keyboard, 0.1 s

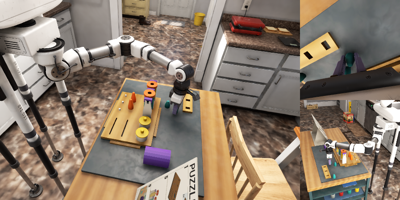R 177 638 667, 0 100 0, -43 0 -90, 27. Base. Camera 672, 4 66 75, 100 -7 0

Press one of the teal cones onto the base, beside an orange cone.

> a3 r16 w9 x27
